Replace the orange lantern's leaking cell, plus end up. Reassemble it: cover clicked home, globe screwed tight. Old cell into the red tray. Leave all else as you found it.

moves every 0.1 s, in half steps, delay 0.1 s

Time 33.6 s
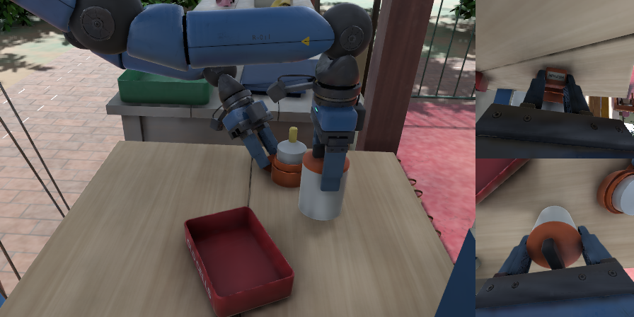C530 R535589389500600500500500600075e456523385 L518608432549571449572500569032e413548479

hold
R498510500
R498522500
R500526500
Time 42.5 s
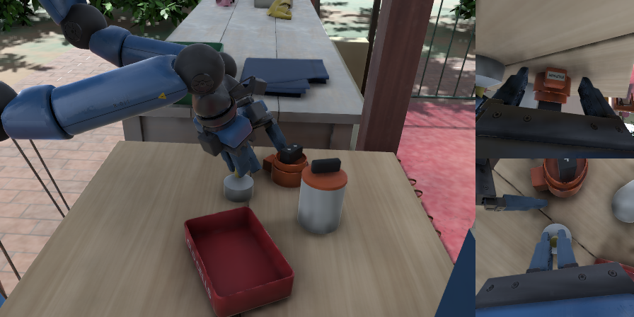C530 R501598410527592529572500430014e406557384 L518608432549571449572500569084e414548478

R500502500
hold
R498490500 L502494496496500498500
R498470500 L509482491493500493500
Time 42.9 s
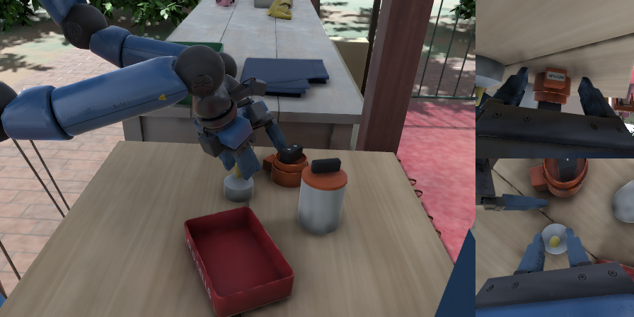C530 R501599410527592529572500430037e406557384 L518608432549571449572500569084e414548478

R506456499 L518472482487500487500
R519450496 L525464475482500482500
R540454498500502502500 L527468471478500480500
R568464505498502504500 L530478469476500477500
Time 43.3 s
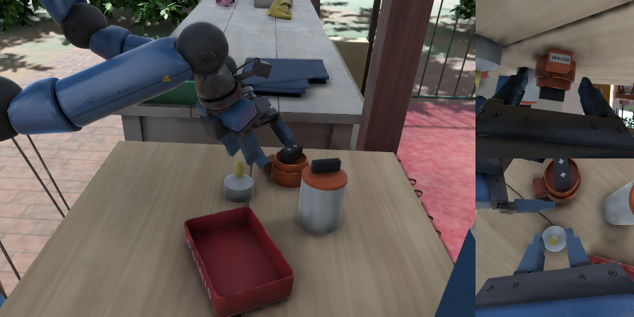C530 R503589409528592528572500430037e409557384 L523601428556559442572500569084e414547478

R584478519496502504500 L527488473478500480500
R586492538496504504500 L524496481484500484500
R573506552496504504500 L515500490489500491500
R553520564
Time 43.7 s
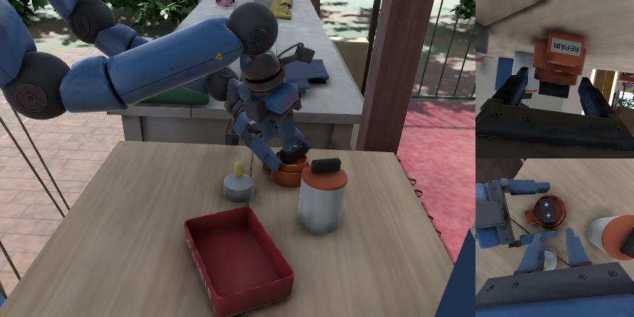C530 R521586415525593525570501428037e427549388 L528600422563542434572500569084e419544477

R532534554498502500500
R513542530 L496498500500500498500
R503542512
R498540502
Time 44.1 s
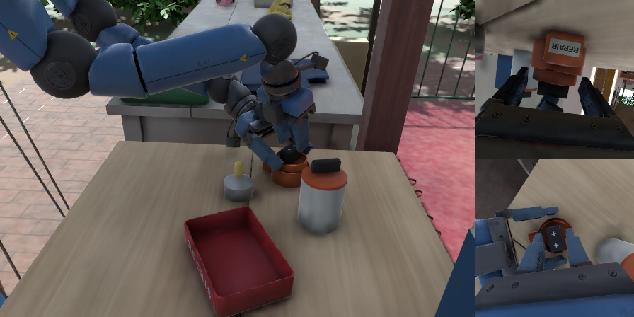C530 R527593424524594524569500428037e435543393 L528600422563540434572500569084e420543477

R498528500
R500514500
hold
L500498500
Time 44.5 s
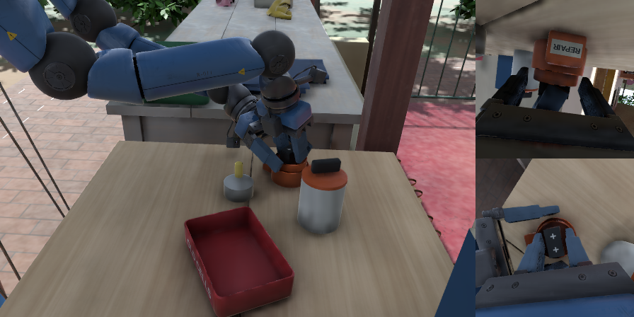C530 R527598424525594524569500428037e435543393 L528600422563540434572500569084e420543477

hold
R498498500500500500463 L500498500500500500460
L500500500500500500460
L500500500500500500460
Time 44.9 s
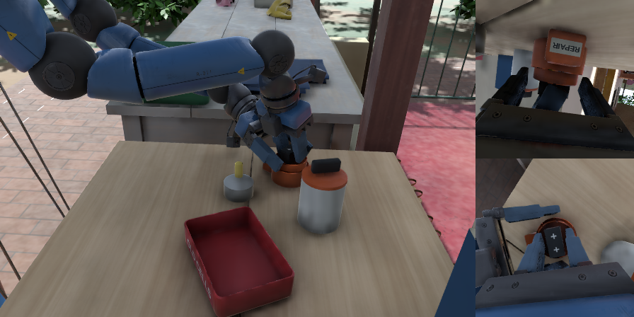C530 R527598424525594524569500428037e435543393 L528599422563540434572500569084e420543477

L500500500500500500460
L500498500500500500460
L500498500500500500490
R500492500 L500504500500500500490
R500478500 L502514498500500500490
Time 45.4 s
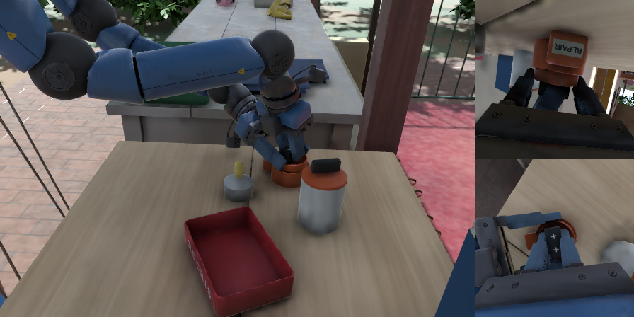C530 R527598424525594524569500428023e434543393 L528600422563540434572500569064e420543477

R500464500 L502520498
R498460500 L498520500
R498460498
R497452492
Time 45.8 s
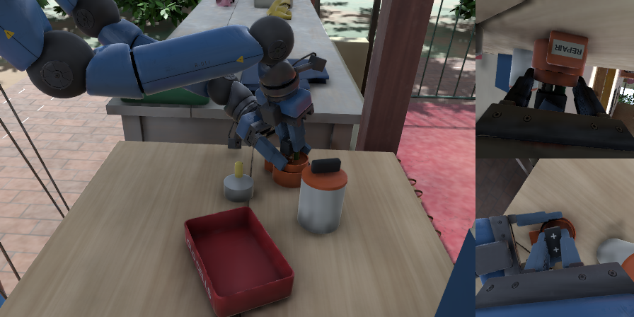C530 R527592424525594524569500428023e435543393 L529600422564539433572500569064e423541476

R478456478500498502500
R450470460500494502500
R428488456500490500500
R413506464500488502500
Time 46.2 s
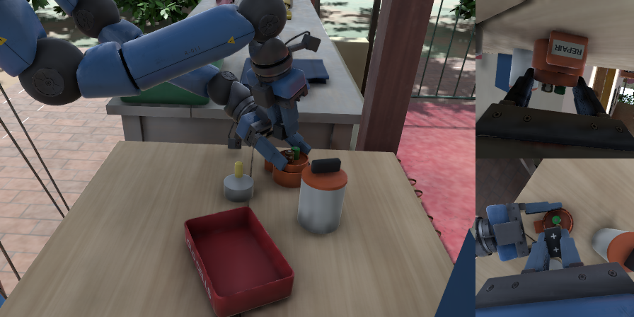C530 R520582420525594524570500429023e430546391 L529600422564539433572500569064e423541476

R407522482500486502500
R409534502500484502500
R413542523500484502500
R421548540500486502500
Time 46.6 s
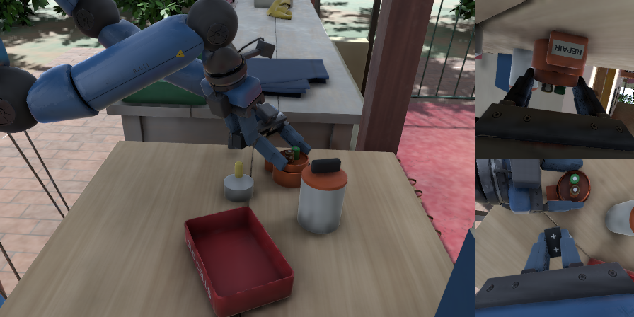C530 R500585415522594526577500437023e413555387 L529600422564539433572500569064e423541476

R434554549500488502500
R448558553502490500500
R463554544502492500500
R481544528
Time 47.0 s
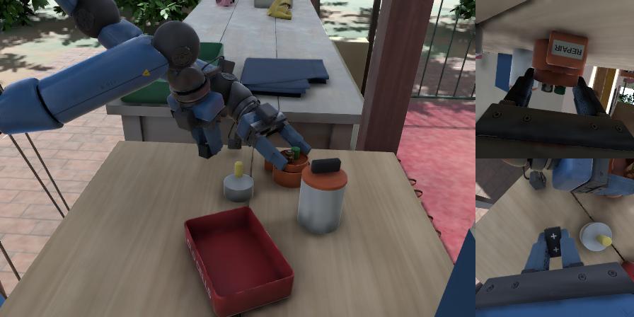C530 R484596426519594528583500444023e399559387 L529600422564539433572500569064e423541476

R496530514
R502514504
hold
hold
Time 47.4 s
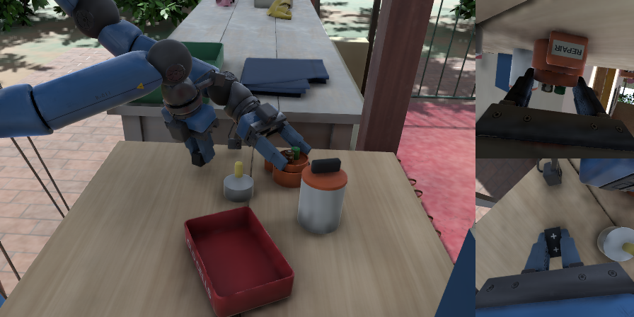C530 R481603430519594529584500446023e396559387 L529600422564539433572500569064e422541476

hold
hold
hold
R508504499
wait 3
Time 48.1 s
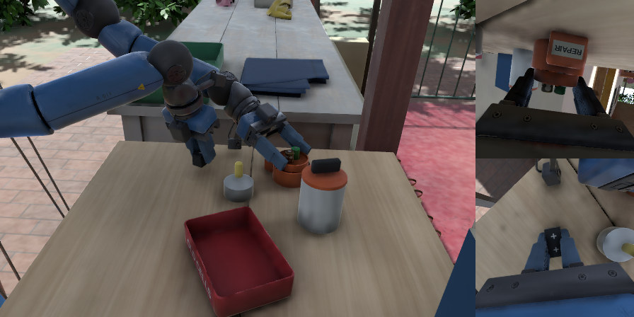C530 R482603429519594529584500446023e397559387 L529600422564539433572500569064e422541476

R504512500
R504524500
R504528498
R502524498
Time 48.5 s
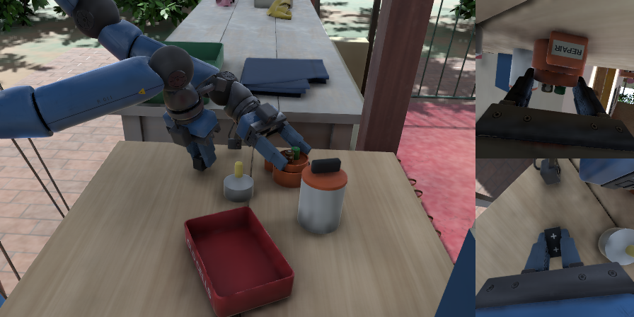C530 R482606430519594529584500446023e397559387 L529600422564539433572500569064e422541476

R502520500
R502516500
hold
hold
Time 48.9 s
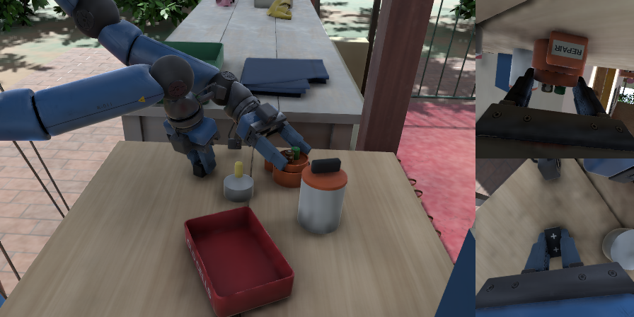C530 R482609430519594529584500446023e396559386 L529600422564539433572500569064e422541476

R504506498500500500510
R504506498500500500506
hold
hold
R504498500
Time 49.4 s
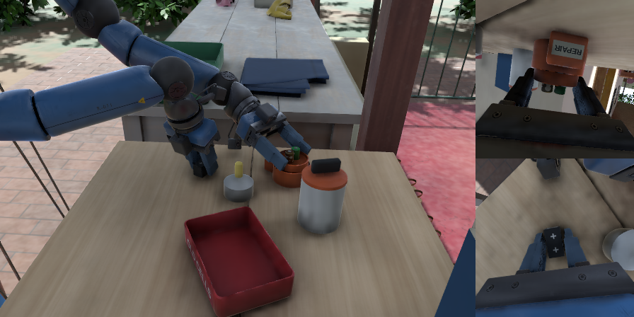C530 R482610429519594529584500446033e396559386 L529600422564539433572500569064e422541476

R502480500
R506458499
R519438488500502502500
R535428476498504504500
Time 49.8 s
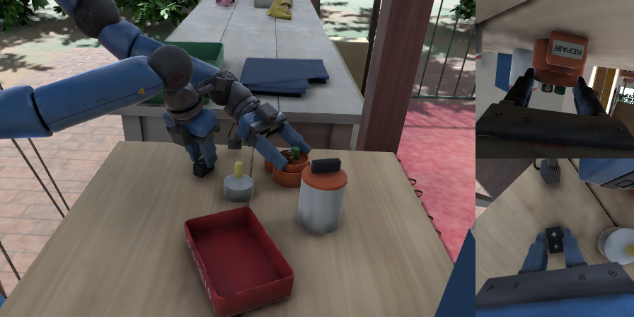C530 R482603429519594529584500445029e396559387 L529600422564539433572500569064e422541476

R556430468495508506500
R574438464493512505500
R588448467491514507500
R595458474491516509500
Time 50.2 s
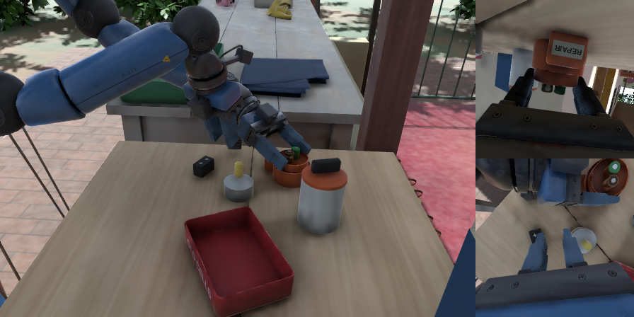C530 R495588422518595524580501440029e409556389 L529600422564539433572500569064e422541476

R602470485491516507500
R603484497491516505500
R595510510493514505500
R581536517496510504500
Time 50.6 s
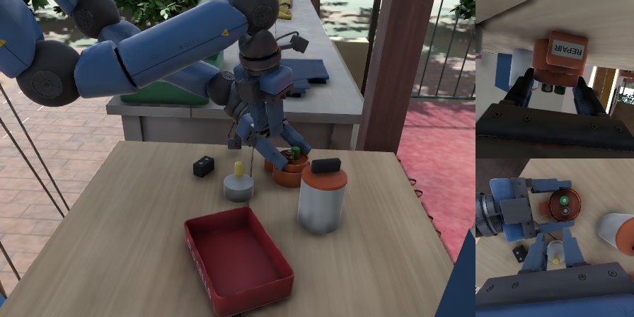C530 R517583420515598516572501430029e430546393 L529600422564539433572500569064e422541476

R551554516
R523562509498502498500
R508558503
R504546500
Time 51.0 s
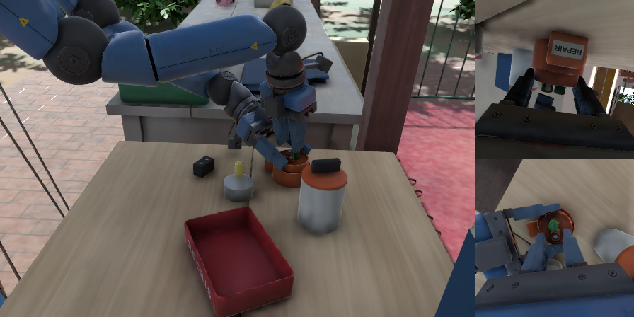C530 R525594422514598514569500428029e440539395 L529600422564539433572500569064e422541476

R502526500
R502510500
hold
hold
hold
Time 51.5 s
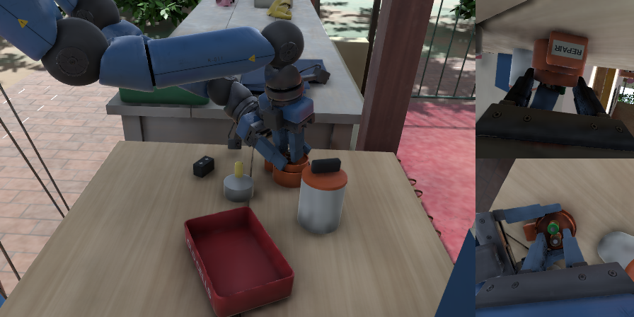C530 R525598422515598514569500428029e440539395 L529600422564539433572500569064e422541476

R504504500500500502471
hold
hold
R502502498
hold
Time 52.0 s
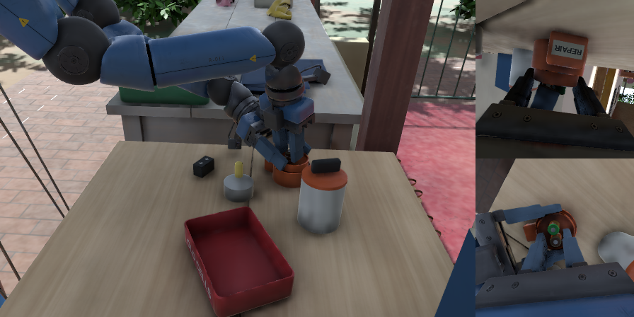C530 R525598423514598514569500428029e440539396 L529600422564539433572500569064e422541476

hold
R502500500
R502486500
R502468500
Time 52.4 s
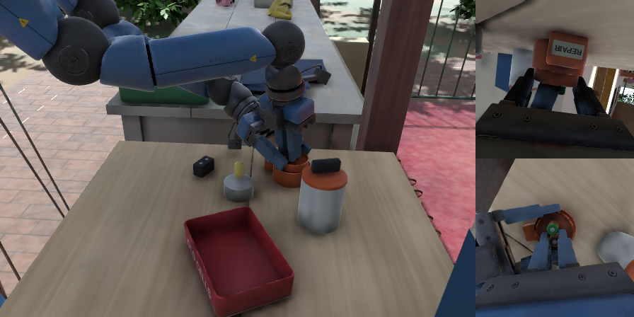C530 R526598422514598514569500428016e440539396 L529600422564539433572500569064e422541476

R502446500 L496522500
R502434502
R500420500
R500416500
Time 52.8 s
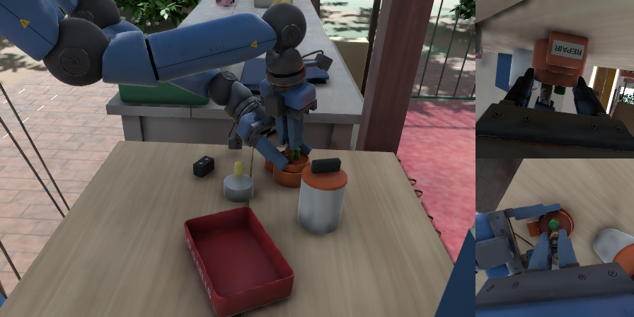C530 R525590422515598513569499428016e440539396 L529600422564539433572500569064e422542476

R500420496
R496436485
R484452460500506500500
R471472434500510500500
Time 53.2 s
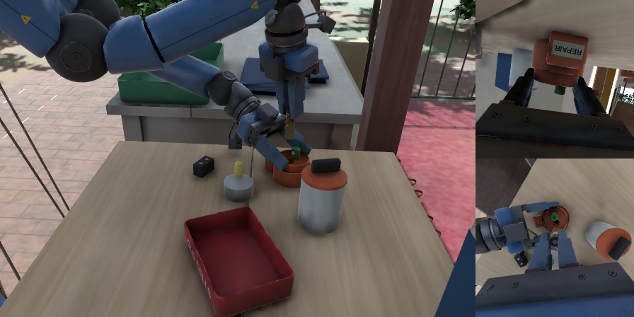C530 R524573420515598514569500427016e441537395 L529600422564538433572500569064e423541476

R461492415500516502500
R456506409500520502500
R456518407500524502500
R456524407500526500500
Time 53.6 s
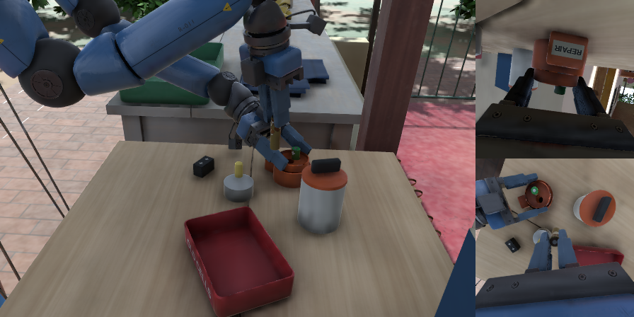C530 R514571402516598512559500419016e434544388 L529600422564538433572500569064e423541476

R458530409498524500500
R457532411498522500500
R459532413500518500500
R463532419500514502500
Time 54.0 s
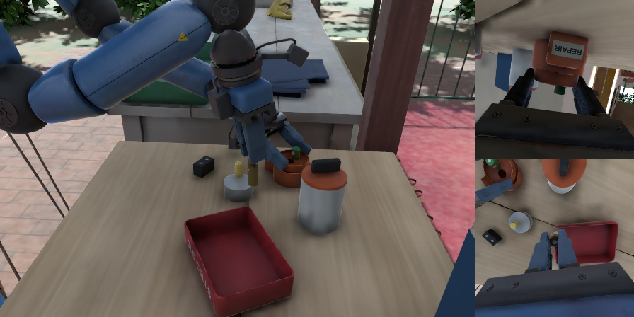C530 R504577382519598508543499410016e422551381 L529600422564538433572500569064e423541476

R472526441500508502500
R484518462
R494510481
R501504494
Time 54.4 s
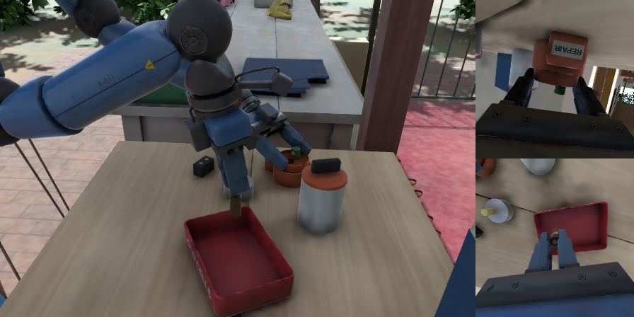C530 R498582370519598508539500408016e415554377 L529600422564539433572500569064e423541476

hold
hold
R504518500
R504534500500502500500
R504548500
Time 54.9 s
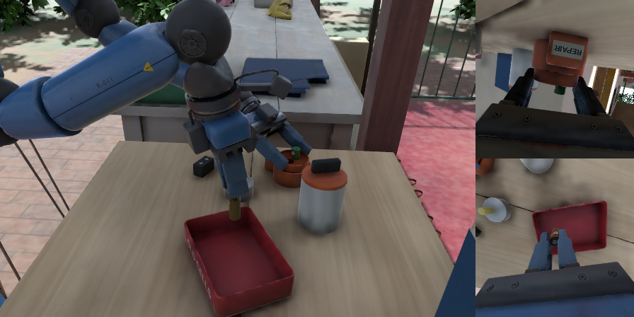C530 R498583370519598508539500408016e414555377 L529600422564538433572500569064e423541476

R504556500
R502552500
R502542498
R502532498
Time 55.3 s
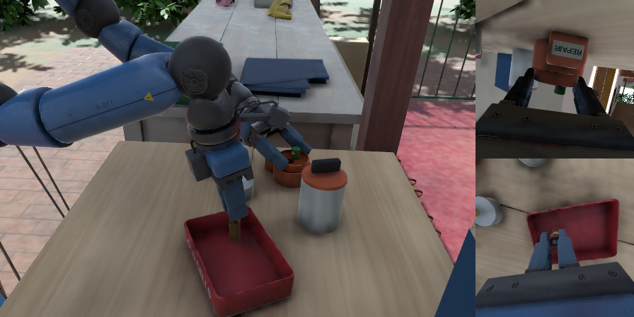C530 R498594370519598507538500408016e411556377 L529600422564538433572500569064e423541476

R504520500
R504510500
hold
hold
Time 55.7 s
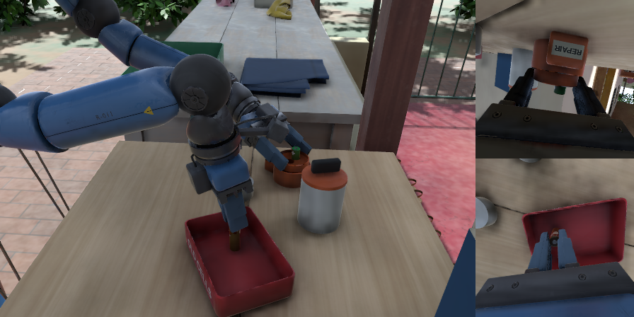C530 R498598370519598507538500408016e410556377 L529600422564538433572500569064e423541476

R504520500498500500526
hold
R500520500500500502500
hold
hold
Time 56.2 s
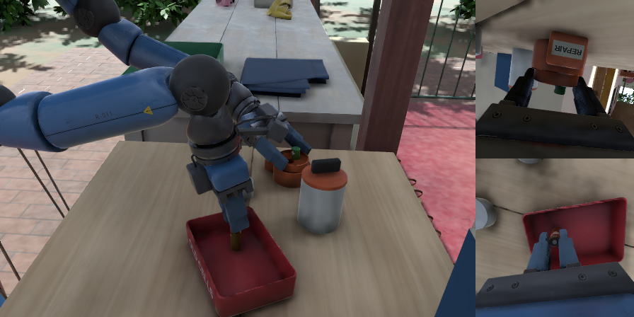C530 R498599370519598507538499408026e410556378 L529600422564538434572500569064e423541476

hold
R502484500
R502458500
R503440490500490500500
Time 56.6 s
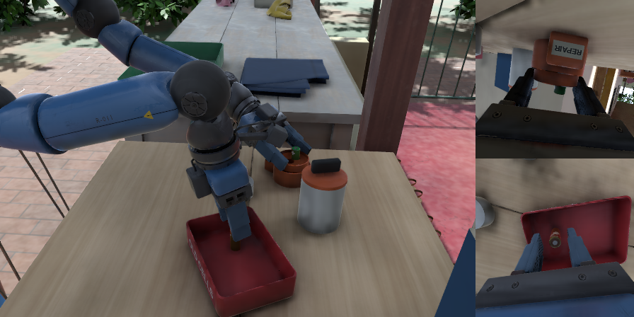C530 R498599370519598507538499408042e410556378 L529600422564538434572500569064e423541476

R503432476496476500500
R503440456488454499500
R503456436482426498500
R502474430478406500500
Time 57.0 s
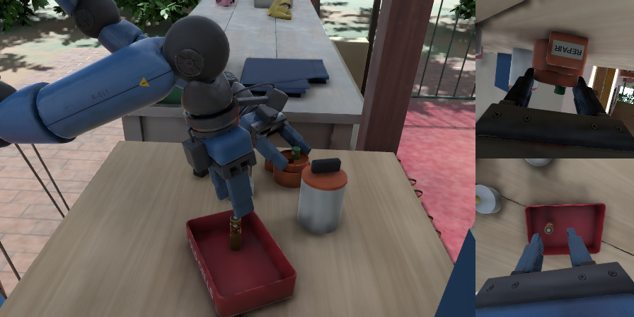C530 R498585365519598506555495417042e414555375 L529600422564538433572500569064e423541476

R501486434476400499500
R501494440476398499500
R502496444476398499500
R502500448476398501500
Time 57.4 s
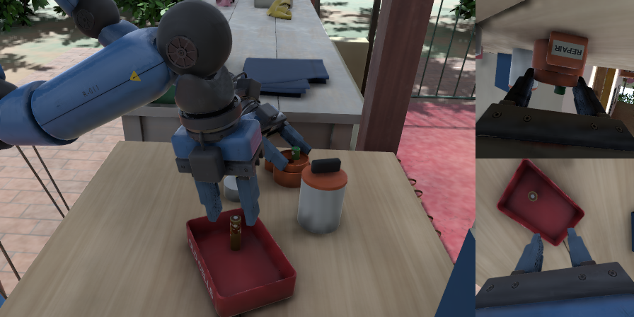C530 R498580350517598503596484477042e417553371 L529600422564538433572500569064e423541476

R501502452478396502500
R501502452477396504500
R501502452477398506500
R501504454479398506500
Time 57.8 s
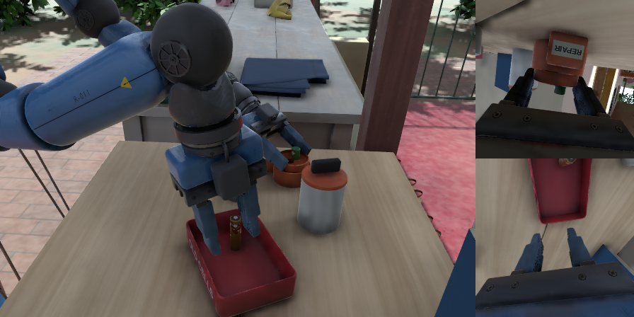C530 R497580339516599498583487554042e419552367 L529600422564538433572500569064e423541476

R503504456479398506500
R503504456479398508500
R501504454479396510500
R501506454481396510500
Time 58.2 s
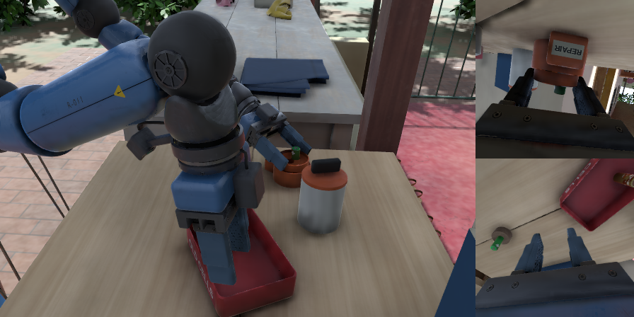C530 R497580329514599494522502598042e421550364 L529600422564539433572500569064e423541476

R503506454481398510500
R501508454481398512500
R501508452481396512500
R502508448482396514500
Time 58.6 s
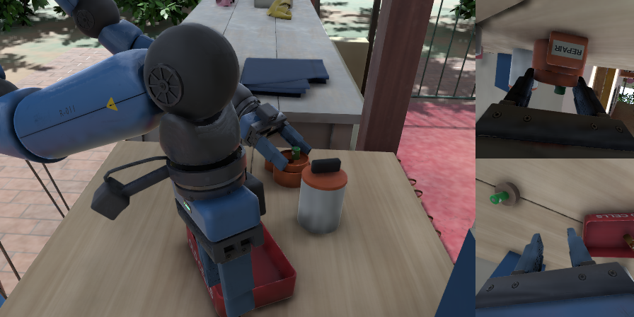C530 R496581319512599490447515583042e423548360 L529600422564539433572500569064e423541476

R502508446482398514500
R500510442482398516500
R501512438482398516500
R502514430484404516500
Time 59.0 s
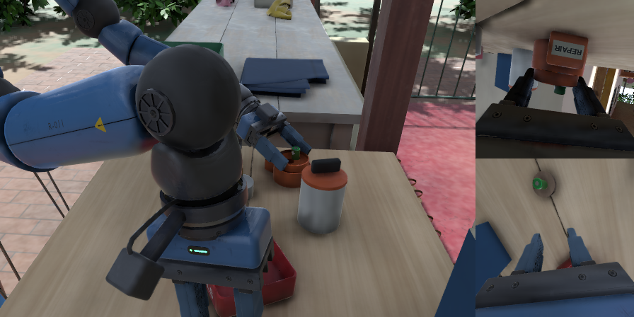C530 R496583307511598486403513519042e424546356 L529600422564539433572500569064e423541476

R502514422486416517500
R500514428491438513500
R500512444495466506500
R502510466498486502500
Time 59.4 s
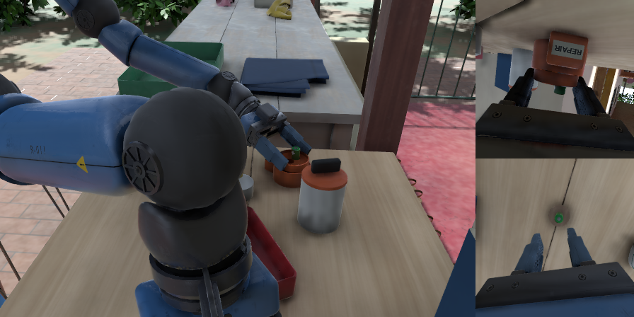C530 R495586291509598483409501458042e427541348 L529600422564539433572500569064e423541476

R504504486
R504502496
hold
hold
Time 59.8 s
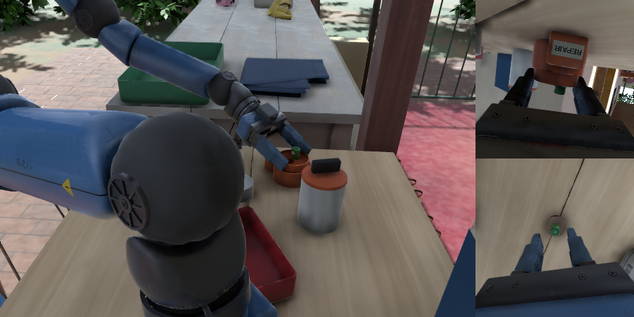C530 R495587287509598483412500453042e428540346 L529600422564539433572500569064e423541476

R504516498
R504530496498500500500
R504540496
R504542498
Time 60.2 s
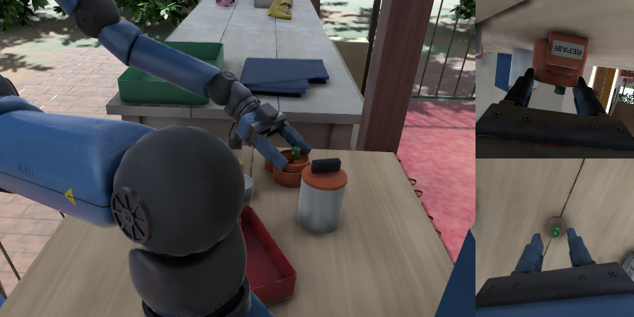C530 R495590286510598482412500453042e428540346 L529600422564539433572500569064e423541476

R504538498
R504530498
R504518498500502500500
hold
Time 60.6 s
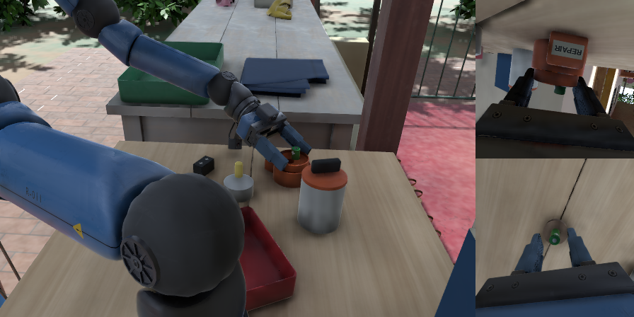C530 R496597286510598482412500453042e428540346 L529600422564539433572500569064e423541476

hold
hold
R502502500500500500460
R502502500500500500460
R504502500500500502460
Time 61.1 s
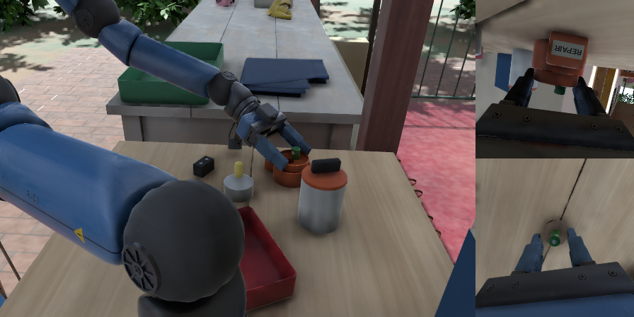C530 R495598286510598482411500454042e427540346 L529600422564539433572500569064e423541476

hold
R504502500500500500469
hold
hold
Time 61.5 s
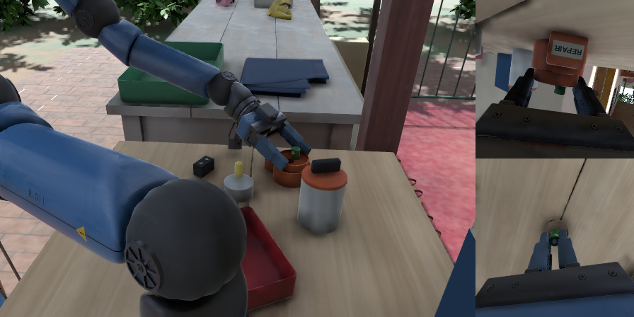C530 R496598286509598482411500454016e428540346 L529600422564539433572500569064e423541476

hold
R502494498
R504478498
R506458503
